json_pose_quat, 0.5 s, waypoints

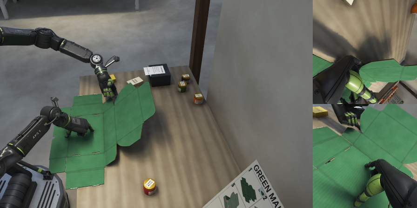R 455 47 16, -14 14 -98, 93 35 -8, 72, tips 13 -15 121, 23 105 125, 5 40 64, -9 37 59, -21 38 54. L 598 229 101, 34 -94 7, -27 -3 96, 70, tips 15 16 122, 18 -98 126, 6 -40 64, -9 -38 58, -21 -37 55. Base. Camera 824 -826 989, -1 75 -67, 100 2 1
{"right": {"position": [0.455, 0.047, 0.016], "rotation": [0.097, -0.569, -0.816, -0.018], "gripper": 0.072, "thumb": [0.013, -0.015, 0.121], "index": [0.023, 0.105, 0.125], "middle": [0.005, 0.040, 0.064], "ring": [-0.009, 0.037, 0.059], "little": [-0.021, 0.038, 0.054]}, "left": {"position": [0.598, 0.229, 0.101], "rotation": [0.698, 0.681, 0.027, 0.221], "gripper": 0.070, "thumb": [0.015, 0.016, 0.122], "index": [0.018, -0.098, 0.126], "middle": [0.006, -0.040, 0.064], "ring": [-0.009, -0.038, 0.058], "little": [-0.021, -0.037, 0.055]}, "base": [0.000, 0.000, 0.000]}

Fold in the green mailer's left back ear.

{"right": {"position": [0.452, 0.046, 0.009], "rotation": [0.103, -0.570, -0.816, -0.004], "gripper": 0.074, "index": [0.018, 0.111, 0.122], "ring": [-0.010, 0.037, 0.059], "little": [-0.020, 0.037, 0.055]}, "left": {"position": [0.569, 0.290, 0.094], "rotation": [0.673, 0.701, -0.008, 0.234], "gripper": 0.071, "thumb": [0.015, 0.016, 0.121], "index": [0.018, -0.102, 0.125], "ring": [-0.009, -0.038, 0.059], "little": [-0.020, -0.037, 0.054]}}
